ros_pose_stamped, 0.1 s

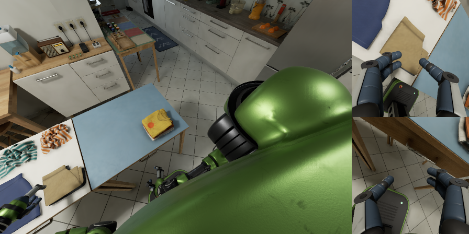R 233 27 803, 74 0 -67, 39 -82 43, 70, tips 0 -44 145, 12 43 147, -12 43 146. L 441 491 967, 53 -3 -85, 48 -82 32, 37, tips 0 28 145, 12 -26 147, -12 -26 146. Base. Camera 88 -39 1620, 43 -31 -85, -58 -82 0
right_pose: {position: {x: 0.2329, y: 0.0267, z: 0.8028}, orientation: {x: 0.871, y: 0.277, z: 0.387, w: 0.124}}
right_gripper: {position: 0.0698}
right_thumb: {thumb_x: 0.0000, thumb_y: -0.0441, thumb_z: 0.1452}
right_index: {index_x: 0.0115, index_y: 0.0428, index_z: 0.1468}
right_middle: {middle_x: -0.0115, middle_y: 0.0427, middle_z: 0.1465}
left_pose: {position: {x: 0.4410, y: 0.4905, z: 0.9672}, orientation: {x: 0.918, y: 0.286, z: 0.259, w: 0.095}}
left_gripper: {position: 0.0367}
left_thumb: {thumb_x: 0.0000, thumb_y: 0.0276, thumb_z: 0.1454}
left_index: {index_x: 0.0115, index_y: -0.0263, index_z: 0.1466}
left_middle: {middle_x: -0.0115, middle_y: -0.0261, middle_z: 0.1464}
base: {forward: 0.0000, left: 0.0000, turn_left: 0.000}

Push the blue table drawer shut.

finished: true
